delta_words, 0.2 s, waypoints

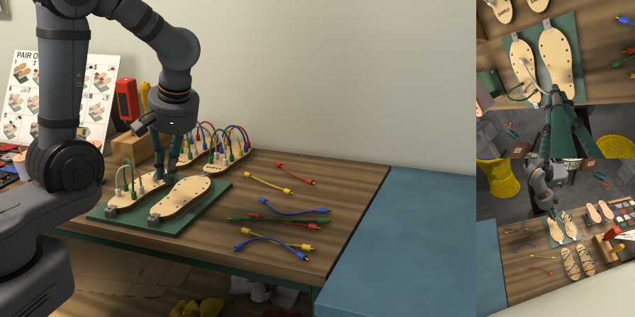R -182 499 1126, -20 95 25, 98 19 7, 13. Base. Camera 598, -2 39 92, 100 6 0

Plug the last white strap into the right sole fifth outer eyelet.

R right 16 down 20 near 23 tipaway 5 tipleft 2 close 13 B500500500
